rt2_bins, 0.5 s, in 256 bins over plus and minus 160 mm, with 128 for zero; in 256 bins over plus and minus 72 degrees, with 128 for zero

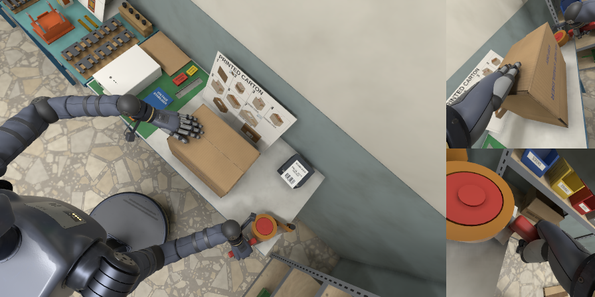R 298 -569 838, 1 1 -100, -39 -92 -1, 0, tips 20 58 109, 21 38 76, 6 32 75, -8 29 71, -19 35 92. L 530 -102 1054, 10 -25 -96, -34 90 -27, 29, tips 56 -104 74, 27 -143 97, 5 -153 102, -18 -145 97, -40 -123 85. Base. Camera 284 -319 1969, 30 3 -95, 49 -86 13

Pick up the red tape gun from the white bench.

0 141 121 180 129 128 150 255 129 128 128 128 128 128 128 129 129 128 128 127 128 129 128 128 128 128 128 128 128 218 128 128 128 128 128 128 128 128 129 128 128 128 128 128 128 128 128 128
